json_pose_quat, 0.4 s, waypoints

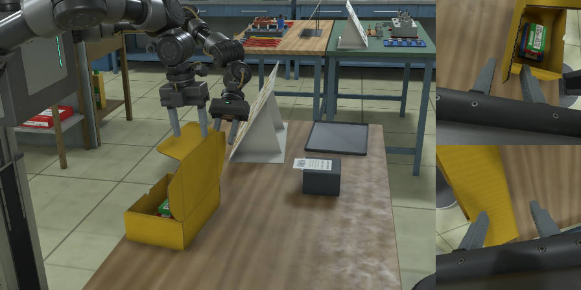R 572 -118 287, 12 0 -99, 98 -16 11, 64. L 610 77 191, -9 -70 -71, -99 13 0, 38. Base. Camera 896 -1258 726, -20 90 -37, 98 21 -3
{"right": {"position": [0.572, -0.118, 0.287], "rotation": [0.038, 0.760, 0.647, 0.043], "gripper": 0.064}, "left": {"position": [0.610, 0.077, 0.191], "rotation": [0.288, 0.611, -0.694, 0.251], "gripper": 0.038}, "base": [0.000, 0.000, 0.000]}

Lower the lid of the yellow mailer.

{"right": {"position": [0.575, -0.193, 0.285], "rotation": [0.013, 0.841, 0.530, 0.108], "gripper": 0.058}, "left": {"position": [0.624, 0.112, 0.217], "rotation": [0.259, 0.675, -0.642, 0.256], "gripper": 0.045}, "base": [0.000, 0.000, -0.001]}
